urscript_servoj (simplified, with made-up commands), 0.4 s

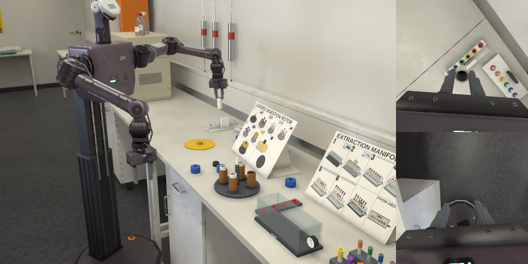R joints 98 39 -125 75 -62 13 -31, 556 -302 142, 0 0 -100, -37 -93 0, 53. L joints 65 103 -81 70 -73 -3 -16, 242 757 214, -6 24 -97, 97 25 0, 28. Torso joints 930. Base. Camera 1566 -1317 810, -56 77 -32, 81 58 -2
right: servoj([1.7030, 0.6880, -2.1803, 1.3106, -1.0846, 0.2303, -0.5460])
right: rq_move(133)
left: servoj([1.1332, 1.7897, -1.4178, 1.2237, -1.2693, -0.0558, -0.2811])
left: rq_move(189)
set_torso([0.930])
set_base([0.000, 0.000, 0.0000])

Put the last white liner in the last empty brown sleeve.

right: servoj([1.7039, 0.6891, -2.1799, 1.3130, -1.0847, 0.2290, -0.5448])
left: servoj([1.1246, 1.7572, -1.3694, 1.4829, -1.2935, -0.1445, -0.1856])
left: rq_move(255)
set_base([0.000, 0.000, 0.0002])
